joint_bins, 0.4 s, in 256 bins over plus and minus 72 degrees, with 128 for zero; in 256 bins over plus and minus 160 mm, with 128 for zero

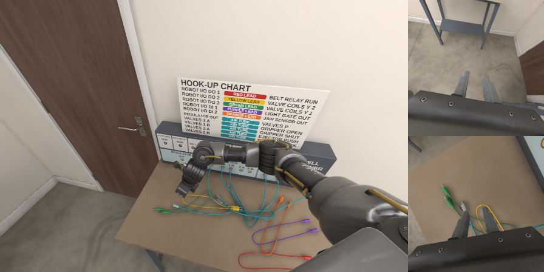R joints 61 22 -81 87 -62 -32 98, 556 -91 942, 26 24 -94, 67 -74 0, 30. L joints -56 15 71 129 -55 -36 82, 119 643 1042, 47 50 -73, 73 -68 0, 30. Torso joints 921. Base. Head -21 40. Camera 129 -31 1626, 71 -28 -64, -36 -93 0

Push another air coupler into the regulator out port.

125 123 124 122 135 132 109 70 128 128 128 128 128 128 128 69 128 128 128 128 128 128
